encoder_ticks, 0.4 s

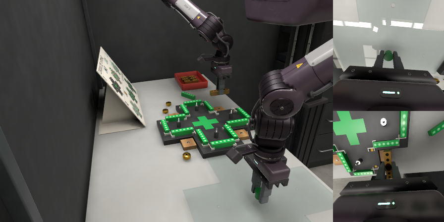R joints 71 46 -127 134 -58 -44 1, 181 -166 100, 0 0 -100, -19 -98 0, 17. L joints 77 57 -124 98 -46 -13 -63, 385 312 38, 0 0 -100, -20 -98 0, 25. Torso joints 910. Base. Camera 747 624 511, -32 -82 -46, -92 39 -6
2857,2570,598,3576,1391,1548,2059,17,2926,2692,637,3157,1525,1904,1329,25,910,0,0,2048

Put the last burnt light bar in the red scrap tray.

2935,2955,459,3606,1595,1569,1592,9,2928,2694,637,3160,1523,1904,1328,0,910,0,0,2048
